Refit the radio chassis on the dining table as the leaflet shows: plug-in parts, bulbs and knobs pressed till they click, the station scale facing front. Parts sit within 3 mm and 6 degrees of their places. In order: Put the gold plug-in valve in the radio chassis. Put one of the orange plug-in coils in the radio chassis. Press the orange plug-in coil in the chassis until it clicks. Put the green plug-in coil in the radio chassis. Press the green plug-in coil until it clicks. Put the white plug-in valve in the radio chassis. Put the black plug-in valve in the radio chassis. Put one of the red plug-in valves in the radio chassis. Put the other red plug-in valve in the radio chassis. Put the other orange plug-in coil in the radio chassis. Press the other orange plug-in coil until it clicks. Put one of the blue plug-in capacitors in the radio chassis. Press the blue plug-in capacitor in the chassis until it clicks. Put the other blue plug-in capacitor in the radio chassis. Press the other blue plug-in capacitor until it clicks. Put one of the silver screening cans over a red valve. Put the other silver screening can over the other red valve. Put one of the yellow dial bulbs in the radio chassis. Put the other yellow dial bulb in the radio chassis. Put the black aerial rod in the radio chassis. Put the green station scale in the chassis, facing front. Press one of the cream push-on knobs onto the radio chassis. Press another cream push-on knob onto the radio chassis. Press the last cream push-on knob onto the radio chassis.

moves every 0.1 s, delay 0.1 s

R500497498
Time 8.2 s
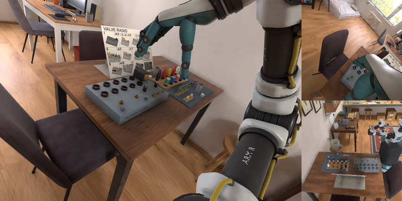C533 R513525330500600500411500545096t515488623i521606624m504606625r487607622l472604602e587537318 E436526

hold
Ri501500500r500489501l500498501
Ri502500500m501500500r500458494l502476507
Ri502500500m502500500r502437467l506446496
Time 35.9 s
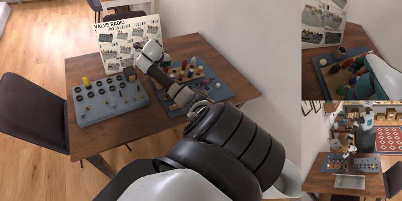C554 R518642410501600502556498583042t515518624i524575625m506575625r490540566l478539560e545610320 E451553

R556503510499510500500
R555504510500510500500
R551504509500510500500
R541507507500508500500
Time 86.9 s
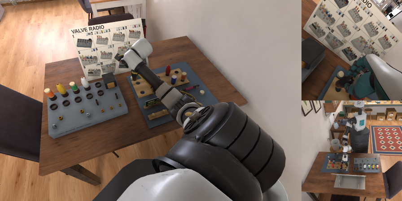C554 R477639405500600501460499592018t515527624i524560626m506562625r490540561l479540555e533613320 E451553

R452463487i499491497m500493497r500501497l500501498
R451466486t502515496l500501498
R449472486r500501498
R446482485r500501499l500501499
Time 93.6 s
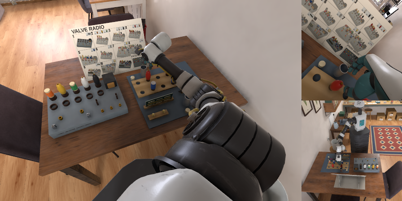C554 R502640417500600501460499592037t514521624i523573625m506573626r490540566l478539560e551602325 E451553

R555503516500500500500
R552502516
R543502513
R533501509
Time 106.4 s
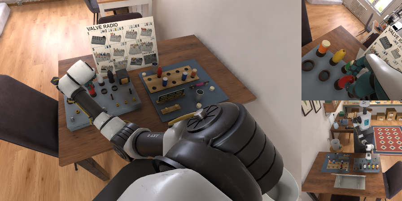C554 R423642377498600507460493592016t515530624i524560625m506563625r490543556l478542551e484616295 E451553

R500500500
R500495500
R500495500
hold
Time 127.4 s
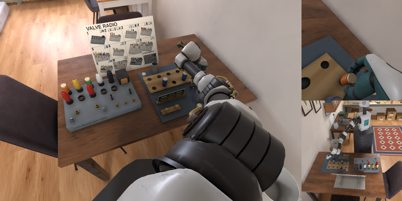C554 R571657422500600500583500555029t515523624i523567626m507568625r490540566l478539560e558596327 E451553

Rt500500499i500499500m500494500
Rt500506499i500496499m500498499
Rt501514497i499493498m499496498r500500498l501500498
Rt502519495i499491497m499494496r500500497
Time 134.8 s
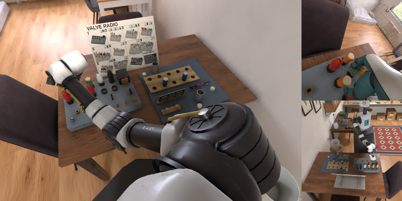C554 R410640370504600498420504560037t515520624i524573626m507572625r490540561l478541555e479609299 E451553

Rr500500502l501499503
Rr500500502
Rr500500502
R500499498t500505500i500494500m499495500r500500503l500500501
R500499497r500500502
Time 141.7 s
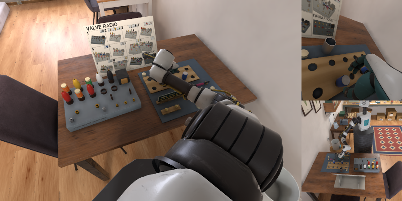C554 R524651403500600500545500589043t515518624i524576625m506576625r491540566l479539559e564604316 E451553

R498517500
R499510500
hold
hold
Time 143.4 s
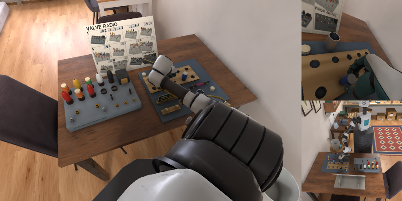C554 R524657403500600500545500589025t515526624i524565625m506566625r491540565l479539559e560609314 E451553

R499491499t501516496i498491498m500492497r500500497
R497479498500499500500i498490498m500491497l501500498
R492473497500496500500r500500497l500500498
R483477494500492500500t502517495l500500498
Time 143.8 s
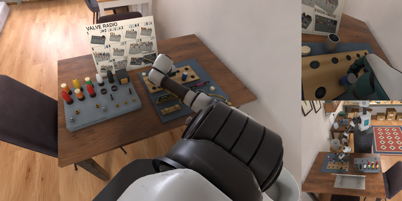C554 R524656403500600500545500589024t515527624i524565626m506566625r491540562l480539556e561607315 E451553

R473485492500488500500t502518495r499500497l500500498
R465490491500484500500i499490497r499501498l500501498
R461494490500482500500l500501498
R460495490500482500500t502519495r500501499
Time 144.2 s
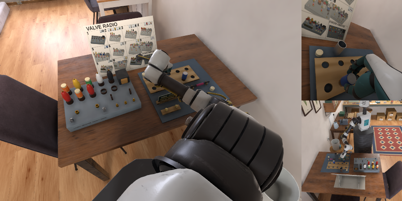C554 R514648401500600500531500595023t515526624i524565626m506565625r490540558l479540553e559608315 E451553

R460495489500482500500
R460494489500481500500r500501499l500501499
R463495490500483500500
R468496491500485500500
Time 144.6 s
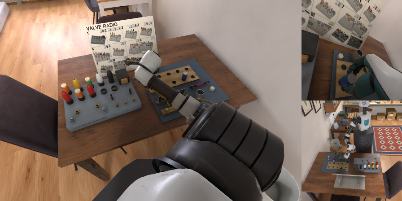C554 R499646397501600500506500600023t515526624i524565626m506565625r490541557l479541552e550614312 E451553

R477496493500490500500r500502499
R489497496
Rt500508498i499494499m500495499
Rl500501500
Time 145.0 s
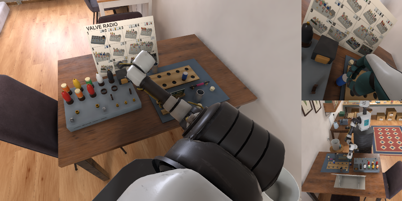C554 R489645395501600500491500600000t517542621i523556623m506558623r490542556l478541551e543617311 E451553

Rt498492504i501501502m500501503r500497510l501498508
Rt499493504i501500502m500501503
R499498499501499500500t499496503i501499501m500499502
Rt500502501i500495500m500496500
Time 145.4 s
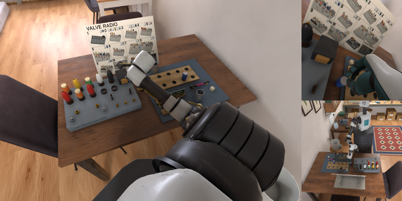C554 R489646394501600500491500600002t515539623i524556625m506557625r490540564l479539557e543617311 E451553

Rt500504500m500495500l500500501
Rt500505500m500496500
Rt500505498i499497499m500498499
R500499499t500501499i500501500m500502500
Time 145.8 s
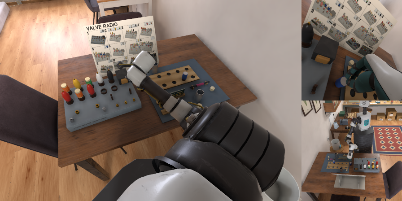C554 R489645395501600501490500599000t515541624i524551626m506552625r490540566l479539560e543617311 E451553

R500500499t500490501i501511501m500512501
R500502500t500479501i501520501m500521501
R500504500t500478500i500521500m500520500
R501505500i499514499
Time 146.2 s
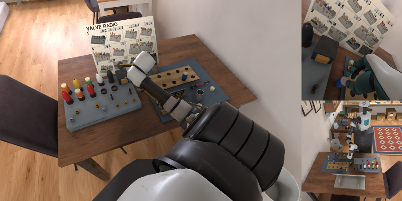C554 R489646395501600501490500599015t515532625i524562626m506563626r490540566l479539560e543617311 E451553

R501505500
R501506500t500498500
R500506500m500501500
R500506500
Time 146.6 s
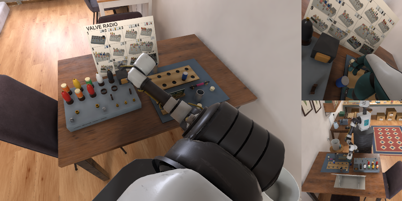C554 R490648395501600500490500599042t515518624i524575625m506575625r490540566l479539560e543618310 E451553

R501505501
R501503500
hold
hold
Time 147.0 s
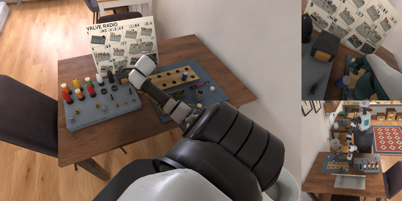C554 R490652396501600500490500599043t515518624i523576625m506576625r490540566l479539560e543618310 E451553

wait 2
R500499499
R500507500
R500515500
R499517499
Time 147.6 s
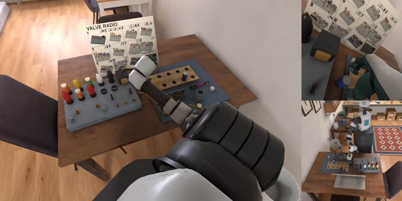C554 R490653396501600501490499599043t515518624i523576625m506576625r490540566l479539560e543619309 E451553

R499514499
R500508498
hold
R500498499
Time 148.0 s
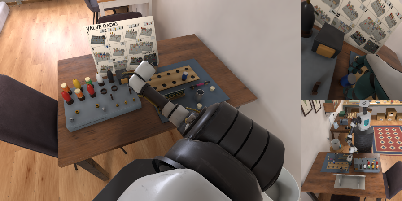C554 R490659396501600500490500599043t515518624i523576625m506576625r490540566l479539560e541620307 E451553

hold
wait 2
Rt500505500i500495500m500495500
hold
Rt500505500i500495500m500495500
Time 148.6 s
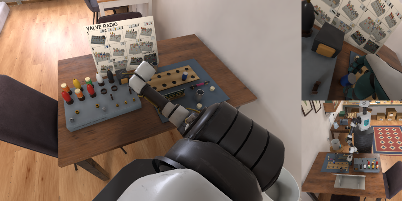C554 R490659396501600501490500599038t515520624i523573625m506573625r490540566l479539560e541620307 E451553

Rt500504500i500495500m500495500
Rt500504500i500495500m500495500
Rt500504500i500495500m500495500
Rt500504500i500495500m500495500
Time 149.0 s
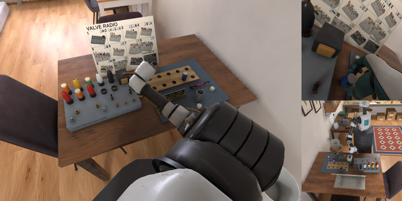C554 R490659396501600501490500599027t515525624i524567625m506568626r490540566l479539560e541620307 E451553

Rt500503499i500499499m500498499
Rt501510498i499496499m500496498r500501498l500500498
R500499499t501518495i499493498m500493497r500500497
R499496499t501519495i499492498m500491497r500500497l501500497
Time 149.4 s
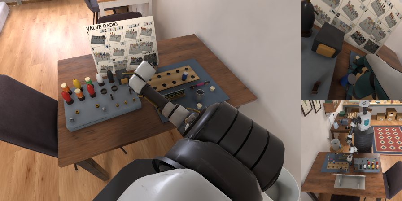C554 R490659396501600501490500599025t515525624i524566625m506566625r490540565l479539559e541620307 E451553

R498482498t501519494i499490497m500490496r500500497
R494466498500501500500t502518495r500500497l501501498
R484454495500502500500r500500497l500500498
R474452492500503500500r500500497l500500498
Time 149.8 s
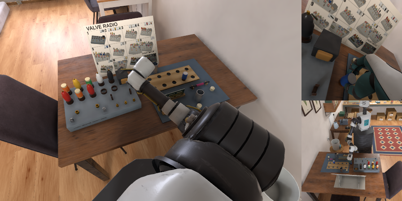C554 R489651396501600501491499600023t515527624i524565625m507566625r490540561l479540556e541619309 E451553

R465454489500504500500
R460459488500504500500r500501497l500501498
R453470486499505500500
R449480485500506500500
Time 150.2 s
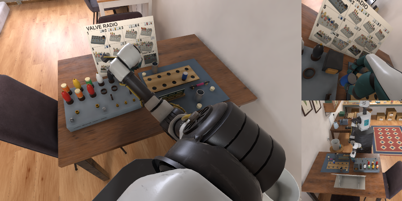C554 R475634391500600501496499600023t515527624i524565625m507566625r491541558l479540553e525620311 E451553

R446491484500506500500r499501499l500501498
R445497483500506500500
R447501484500506500500
R449503484500506500500r500502499
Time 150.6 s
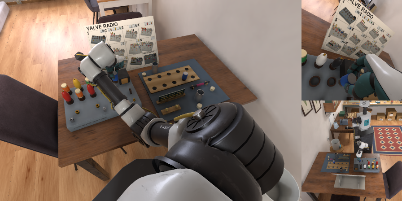C554 R454631386500600500505500600023t515527624i524565625m507566625r490541557l478541551e499618305 E451553

R460508487500505500500
R472515490
R486522495501502501500
R494524497
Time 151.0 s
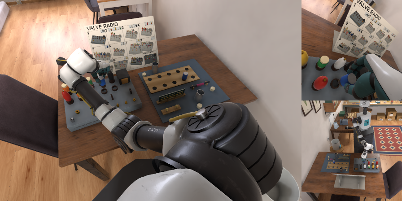C554 R439636382501600500511500599023t515527624i524565625m507566625r490543556l478541551e486613299 E451553

R499517498
R500505499500500500500
hold
hold
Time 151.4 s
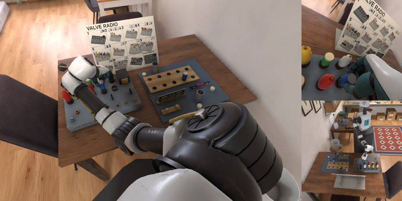C554 R438642381500600500511500599023t515527624i524565625m507566625r490543556l478541551e486615297 E451553

R500499499499500499500
R500500500
R500500500
R500501499
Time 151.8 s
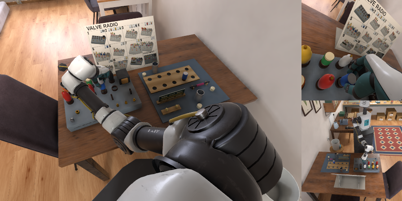C554 R438643381501600499512501599023t515527624i524565625m507566625r490543556l478541551e485614298 E451553

R500502498
R500504498500500499500
R500504499
R500504499
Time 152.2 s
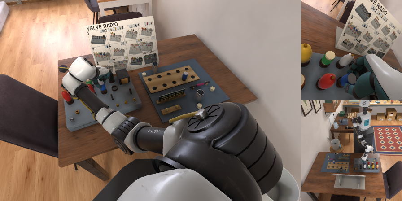C554 R438645381502600499512501599023t515527624i524565625m507566625r490543556l478541551e485614298 E451553

R501502499
hold
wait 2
R500499499t501509498i499495499m500495499
Rt499500500i500499500m500499500
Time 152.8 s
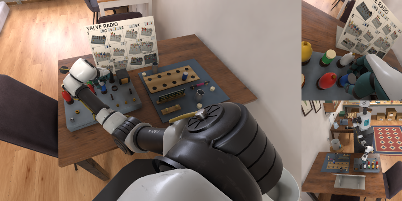C554 R438646381502600499512501599023t515527624i524565625m507566625r490543556l478541551e486614298 E451553

R500498499t500498500i500502500m500502500
R500495499t500496500i500504500m500504500
R500490498t500496500i500507500m500506500r500499502l500499501
R500485498r500497503l500498505
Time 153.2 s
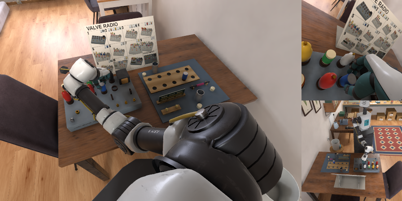C554 R438646382502600499512501599027t515524624i524566625m507568626r490543556l478541551e486614298 E451553

R500483498m500502500r500499505l500499504
R500485499r500499503l500499503
R500490499r500500502l501500502
Rr500500502
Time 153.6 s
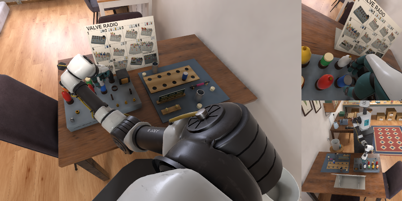C554 R438641381502600499512501599036t515521624i524573625m507573626r490541560l478540555e485614298 E451553

Rr500500502l501500502
Rt500501500r500500502l500500502
Rr500500502
Rt500506500i499495500m500494500r500499503l500500502
R499499498
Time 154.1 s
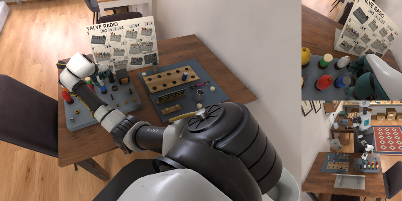C554 R438640382502600499512501599035t515522625i524573625m507572626r490541564l478539558e485613298 E451553

R498500498t500505500i500495500m500494500
Rt500505500i500495500m500494500
R500499499t500504500i500495500m500494500
Rt500504500i500495500m500494500
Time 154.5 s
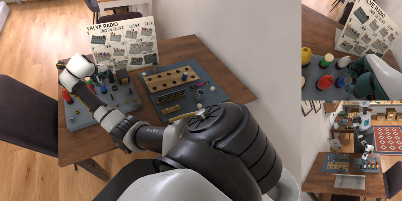C554 R438640381502600499512501599022t515528625i524566626m507565626r490540566l479539559e484613298 E451553

R501499499t500504500i500494500m500494500
R500500498t500505500i500494500m500494500
R500500498t500505500i500494500m500494500
Rt500505500i500494500m500493499
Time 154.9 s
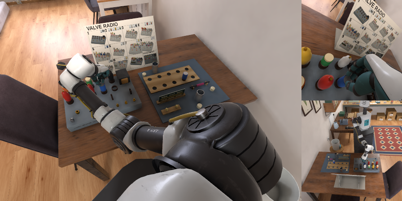C554 R438641381502600499512501599008t515534625i524558626m507556626r490540566l479539559e484613298 E451553

R500501499t500505500i500494500
R501504499t500505500i500495500
R502511497t500505500
R502521496t500506498i499496498m499497499
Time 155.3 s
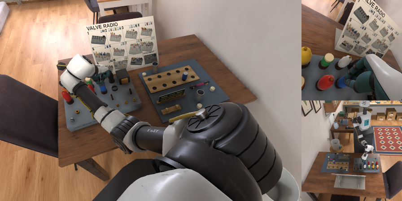C554 R438641382501600500512500599000t515539625i524552626m507551625r490540566l479539559e485614298 E451553

R502525496t501513495i498493497m499494497r500501498l500500498
R503525497t502520492i497490496m499491496r500500497
Rt503522490i497489495m499490494r500500497l501500497
Rr500500497
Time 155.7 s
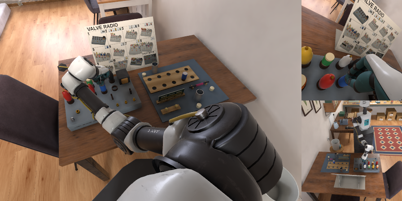C554 R437642383500600501512499599000t515542624i523550625m506548625r490540563l478539558e485614300 E451553

R499502503500500500500r500500497l501501498
Rr500500497l501501498
Rt502521491r500500497l500500498
R500501499i497491496l500500498
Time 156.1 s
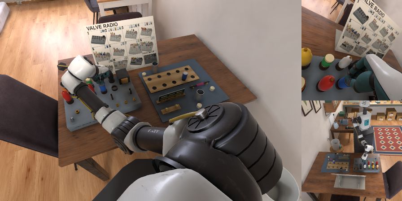C554 R437642382499600501512499599000t515543623i523549625m507548624r490540560l479540555e485614298 E451553

Rr500501497l500500498
Rl500501498
R500500498
R501496497498500498500r499501499l500501499
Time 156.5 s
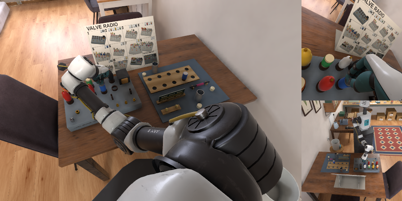C554 R437642382499600501512499599000t515543623i523549625m507548624r491541557l479541552e485614298 E451553

R501493496498500497500l500501499
Rr499502499
hold
hold
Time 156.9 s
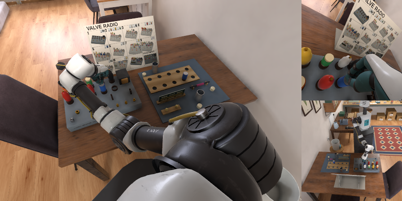C554 R438640381502600499512500599000t515543623i523549625m507549624r490542556l478542551e484613298 E451553

hold
R502497499
R511493502500502500500t502515493i498494497m499495497r500500501l500500501
R524488506500505500500t500498499i501508500m500508500r500500503l501498504
R538491510500508500500t500479501i502523502m499522502r500498508l501498506
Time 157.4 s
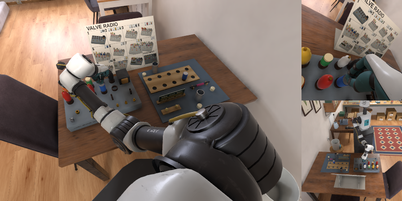C554 R439640381502600499512500599000t515543623i523550625m507549624r490543556l478542551e485614298 E451553

R547497512500510500500t500473501i501524501m499523501r500498508l501498506
R553501514500511500500t500478501i500518500m499519501
R555501515500512500500i499507499r500499503l500499502
R555502515500512500500t499498500m500503500l500500502
